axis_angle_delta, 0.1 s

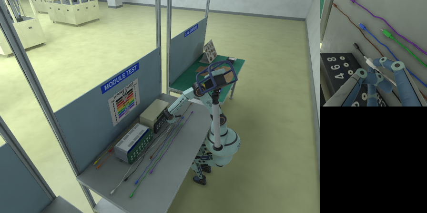R 368 132 57, 7 -60 -80, -10 79 -60, 18, tips 0 28 100, 11 0 143, -11 0 143. Base. Camera -255 1433 1350, 41 -68 -61, -86 -50 -1

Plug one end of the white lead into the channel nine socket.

position: -0.4 0.4 1.1; rotation: 0.05 0.01 1.00 9.5; gripper: 0.3; thumb: 0.0 0.0 0.0; index: -1.6 -0.1 -0.9; middle: 1.7 -0.2 -0.9
